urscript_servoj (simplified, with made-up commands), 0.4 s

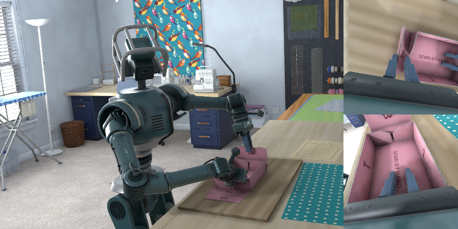R joints 49 42 -60 96 -72 54 -60, 465 -44 29, 1 85 -52, 100 -1 2, 24. L joints 78 40 -71 114 -107 97 70, 451 132 103, 24 -4 -97, -1 -100 4, 18. Torso joints 485. Base. Camera 993 -1512 639, -47 86 -21, 88 47 -8
right: servoj([0.8593, 0.7302, -1.0448, 1.6754, -1.2574, 0.9427, -1.0424])
right: rq_move(199)
left: servoj([1.3613, 0.6919, -1.2453, 1.9956, -1.8627, 1.6956, 1.2194])
left: rq_move(214)
set_torso([0.485])
set_base([0.000, 0.000, 0.0000])

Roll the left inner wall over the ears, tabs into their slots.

right: servoj([0.8301, 0.7206, -1.0479, 1.6513, -1.2441, 0.9374, -1.0697])
right: rq_move(198)
left: servoj([1.3112, 0.8722, -1.1042, 1.9408, -1.6434, 1.5991, 1.0156])
left: rq_move(221)
set_torso([0.484])
set_base([0.000, 0.000, -0.0002])
